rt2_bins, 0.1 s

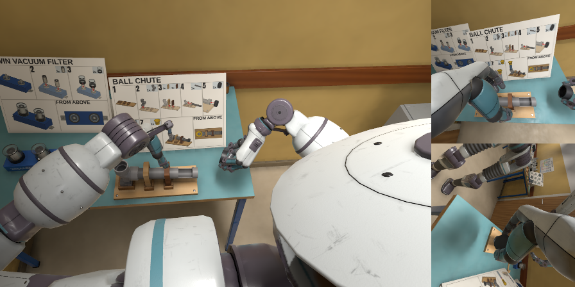R 507 25 933, 35 59 -73, -91 39 -12, 27, tips 24 24 154, 22 87 155, 9 56 78. L 485 242 1012, -11 -33 -94, -93 -30 22, 61, tips 21 -17 153, 30 -98 154, 5 -99 155. Base. Camera -41 171 1803, 57 -11 -81, -12 -99 5

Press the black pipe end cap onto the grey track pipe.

0 126 135 117 125 121 139 228 128 128 128 128 128 128 128 128 128 128 128 128 128 128 128 124 128 128 128 128 128 128 128 128 128 128 128 128
